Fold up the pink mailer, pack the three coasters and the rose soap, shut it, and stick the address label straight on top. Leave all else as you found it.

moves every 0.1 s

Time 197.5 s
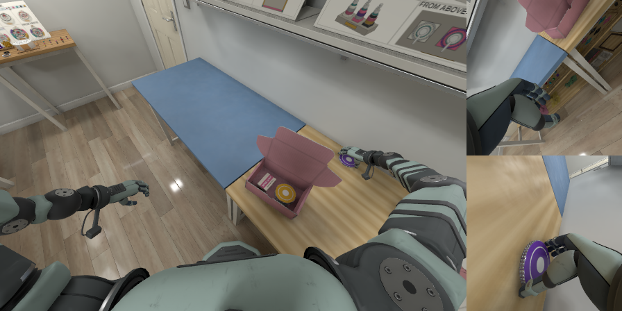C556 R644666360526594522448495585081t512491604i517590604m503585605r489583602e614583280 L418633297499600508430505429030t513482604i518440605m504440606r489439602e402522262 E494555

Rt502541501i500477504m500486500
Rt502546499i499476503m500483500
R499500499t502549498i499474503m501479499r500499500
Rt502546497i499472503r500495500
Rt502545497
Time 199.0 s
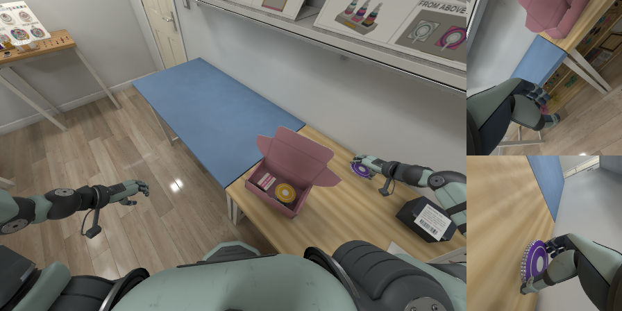C555 R639649336527594521453494588076t512495605i518586605m503582605r490578602e624583241 L418633297499600508430505429030t513482604i518440605m504440606r489439602e402522263 E494555

R480482454499505500500e491519448
R477483455500505500500
R474486456500505500500
R473488459500505500500
R477491467500504500500
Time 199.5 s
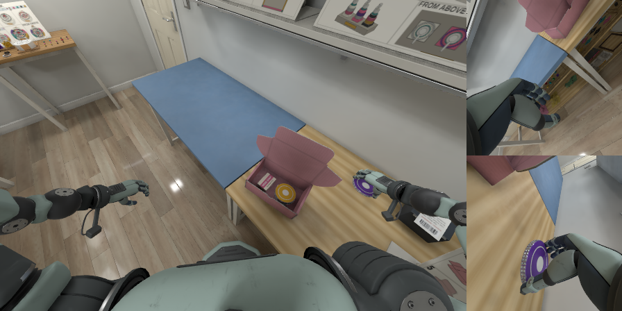C555 R626641311530594518461495592076t512495605i518586605m503582605r490578602e618591216 L418633298499600508430505429030t513482604i518440605m504440606r489439602e402522263 E494555

R482493475500503501500
R490496487500502501500
hold
hold
R500499499
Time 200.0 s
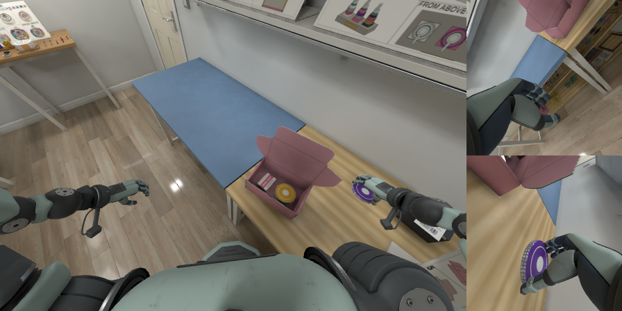C555 R623640306530594517463495593076t512495605i518586605m503582605r490578602e615592209 L418633298499600508430505429030t513482604i518440605m504440606r489439602e402522263 E494555

hold
R499499499
R498499501 B500500498
R498499503500499500500t503546497i497471502m502481498 B500501497
R498499503 B500501496
R498499504500499500500 B500502495
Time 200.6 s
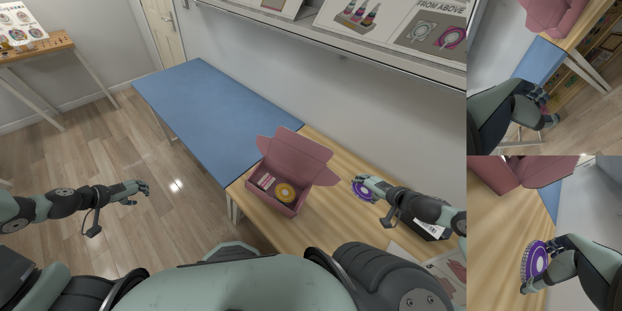C555 R623640307530594517462495592076t512495605i517586605m503582605r490578602e615592210 L418633298499600508430505429030t513482604i518440605m504440606r489439602e402522263 E494555

R497498505500499500500 B500502493
R496498506500498500500 B499502492
R496499507500498499500 B499502490
R496499508500498500500 B499503489
R495499509500498500500 B500503488
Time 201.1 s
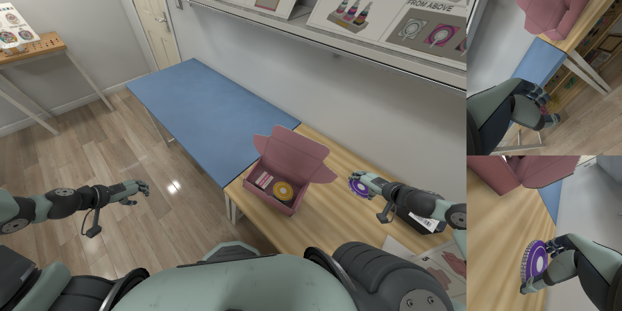C555 R621640311529594518459495591076t512495605i517586605m503582605r490578602e617591214 L418633298499600508430505429030t513482604i518440605m504440606r489439602e402522263 E494555

R494499511501497500500 B500503488
R494499512501497500500 B500503486
R493498513500497500500 B499504485
R492499513500497500500 B499504484
R492499514500497500500e505500516 B499505483
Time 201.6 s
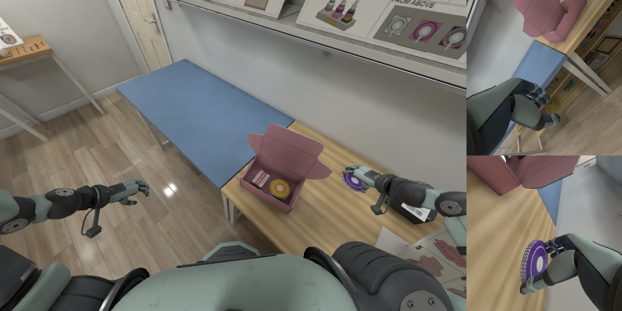C556 R618640318528594520455495589076t513495605i517586605m503582605r490578602e620589220 L418633297499600508430505429030t513482604i518440605m504440606r489439602e402522263 E494555

R492498514500496500500 B500505482
R491498516500496500500 B500505481
R490499516500496500500 B499505480
R490499517501496500500 B499505480
R489499516501496500500t502545497i498470502 B499505479
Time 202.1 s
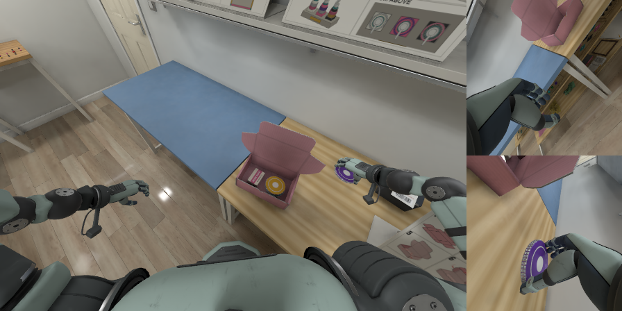C556 R613640327526594521448495586076t513495605i517586605m503582605r490578602e623588229 L418633297499600508430505429030t513482604i518440605m504440606r489439602e402522262 E494555

R488498517501496499500 B499505478
R488499518500495499500 B499506477
R487498518500495500500 B499506477
R486498518500495500500 B499506477
R485498518500495500500 B499506476
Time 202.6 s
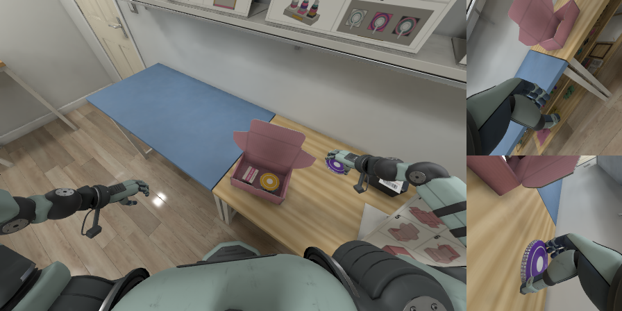C556 R607640337525594524441495581076t512495605i517586605m503582605r490578602e625583241 L418633297499600508430505429030t513482604i518440605m504440606r489439602e402522263 E494555

R486499518500495500500 B500507475
R485498518501495500500 B499507475
R484499519501495500500 B499506475
R484498518500495500500 B499506474
R485498518500495500500 B499507474
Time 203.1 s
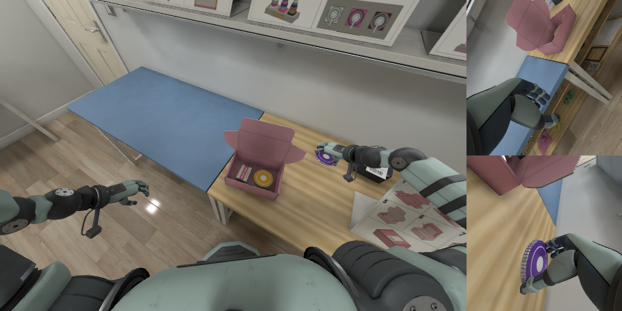C556 R599640347523594526434495575076t512495605i517586605m503582605r490578602e625576253 L418633297499600508430505429030t513482604i518440605m504440606r489439602e402522263 E494555

R483499518500495500500 B499507474
R482499517501495500500 B499506474
R482498517501495500500t501544498m502481499 B499506474
R483498517500495500500 B499507474
R482498517500495500500 B499507474
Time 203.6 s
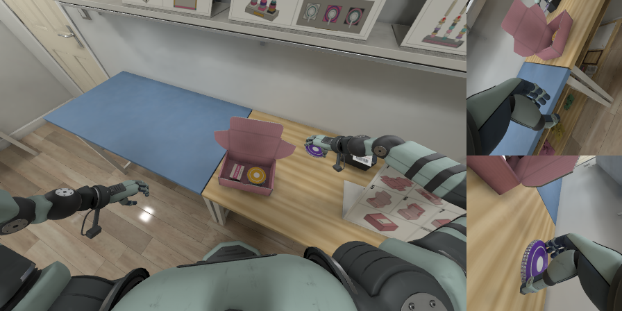C556 R591640356520594528428495570076t512495605i517586605m503582606r490578602e621570265 L418633297499600508430505429030t513482604i518440605m504440606r489439602e402522263 E494555

R481498516500495500500 B499507474
R481498515501495500500 B499506475
R481499514501495500500 B499506475
R481499515501495500500 B499506475
R482499514500495500500 B500507476
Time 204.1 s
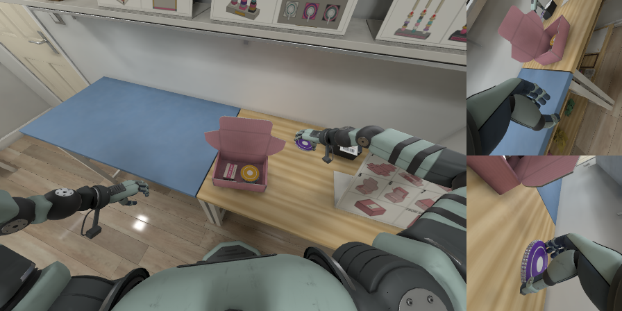C556 R580640365517594530422495562076t512495605i517585605m503582606r490578602e616566278 L418633297499600508430505429030t513482604i518440605m504440606r489439602e402522262 E494555

R481498513500495500500 B500506477
R481498513500495500500 B499506477
R481498512500495500500 B499506477
R483498510501496500500 B499506478
R483498510501496500500 B499505479
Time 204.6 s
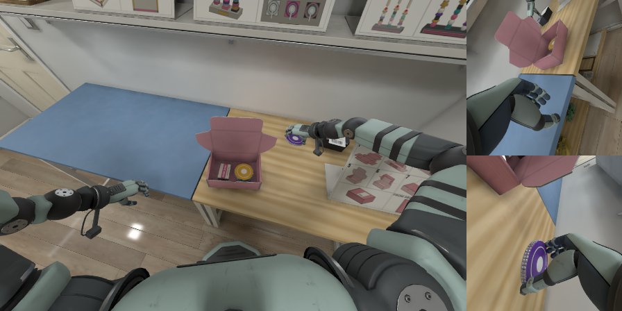C556 R571640372515594531417495555076t512495605i517585605m503582606r490578602e610564286 L418633297499600508430505429030t513482604i518440605m504440606r489439602e402522263 E494555

R483499510500496500500 B499505480
R484499509500496500500 B499505481
R485499509500496500500 B499505481
R485498508500497499500 B500504482
R486498507501497500500 B500504483
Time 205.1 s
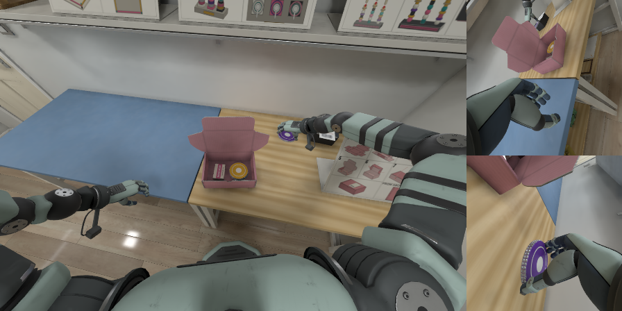C556 R562640378513594532413495549076t512495605i517585605m503582606r490578602e604564294 L418633297499600508430505429030t513482604i518440605m504440606r489439602e403522262 E494555

R487499506501497500500 B499504484
R488499506500497500500 B499504485
R488498505500497500500 B500504487
R489498504500497500500 B500503488
R490499504 B499503489
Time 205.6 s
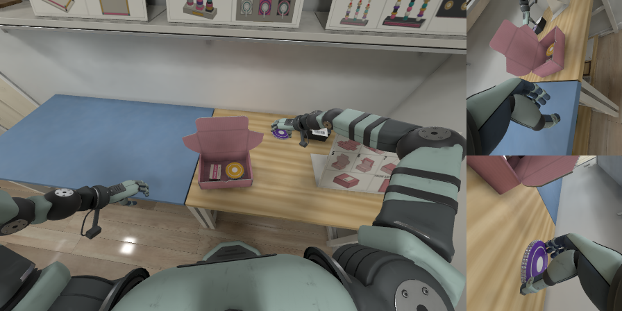C556 R556640381511594533411495545076t512495605i517585605m503582606r490578602e599564298 L418633297499600508430505429030t513482604i518440605m504440606r489439602e402522263 E494555

R491498504500498500500 B499503490
R493499502 B500502491
R493498502501498500500 B500502492
R494499502 B500502493
R496499501500499500500 B500501494
